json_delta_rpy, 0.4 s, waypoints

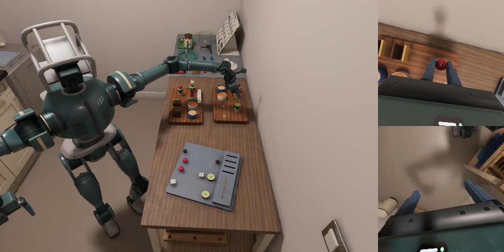R 333 -417 233, 0 0 -100, 0 100 0, 110. L 367 786 158, 36 35 -87, 69 -73 0, 27. Base. Camera 976 -233 1011, -51 50 -70, 70 72 0

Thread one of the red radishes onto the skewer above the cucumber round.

{"right": {"position": {"x": -0.2, "y": 0.0, "z": 0.1}}, "left": {"position": {"x": -0.1, "y": 0.8, "z": -6.1}, "rotation": {"roll": 0.1, "pitch": 0.0, "yaw": 0.0}, "grip": 0.22}, "base": {"forward": -0.1, "left": 0.1, "turn_left": 0.0}}
